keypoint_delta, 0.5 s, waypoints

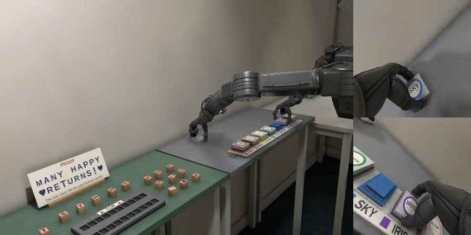R 507 519 1588, 0 100 0, -73 -1 68, 48, tips 11 8 104, 19 69 105, 4 69 104, -9 35 47, -18 35 43. L 82 540 1450, 0 100 0, 71 0 -71, 53, tips 12 -6 104, 20 -71 105, 5 -72 105, -8 -34 55, -18 -33 50. Base. Camera 555, -1 29 96, 100 5 0

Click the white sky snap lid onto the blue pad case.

R500513500491500510513501490t505540488i499478496m500481495r500501500l500500500 L499502501487500512514500486t504453484i498526495m499524494r500500496l501499497 B500500500
